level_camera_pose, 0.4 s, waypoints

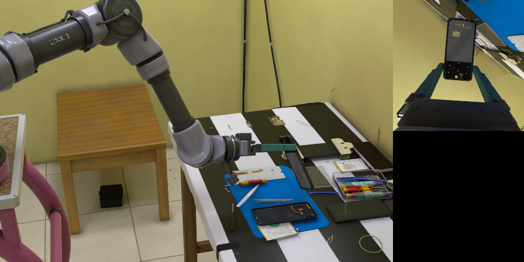R 220 772 1323, 96 13 23, -26 51 82, 74. Camera 917, -1 48 88, 100 2 0
R555693581596513523474551582074

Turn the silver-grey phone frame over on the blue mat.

R556693581596511527473505596071
